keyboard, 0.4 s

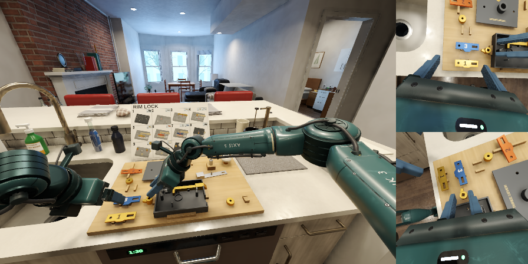R -149 363 348, -66 75 -3, -5 0 100, 28. L -261 323 272, 2 85 52, 100 -1 -2, 98. Base. Camera 1359, 0 41 91, 100 0 0

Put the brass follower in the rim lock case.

R> a10 f24 i1
